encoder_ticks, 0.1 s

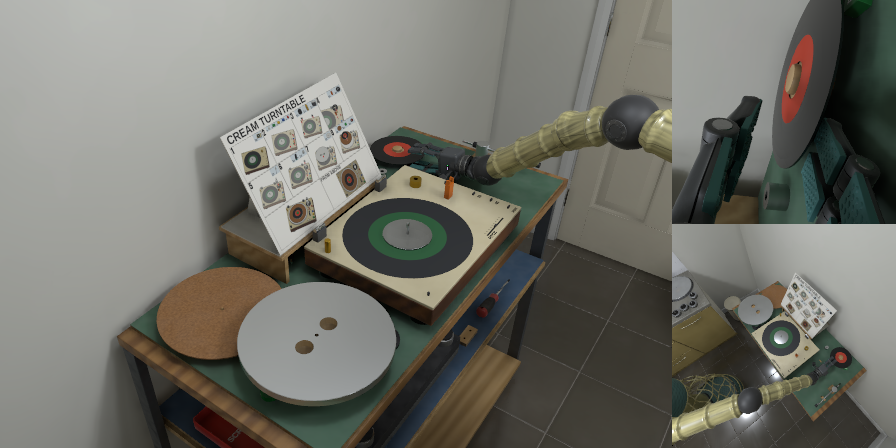R joints 94 20 -4 48 -29 40 114, 1124 -563 54, 99 -5 -16, -16 2 -99, 44. Torso joints 718. Base. Camera 414 934 1042, 45 -66 -60, -83 -55 -1
3114,2280,1998,2593,1719,2498,3344,44,718,0,0,2048

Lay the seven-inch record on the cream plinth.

3116,2280,1998,2595,1719,2498,3344,4,718,0,0,2048
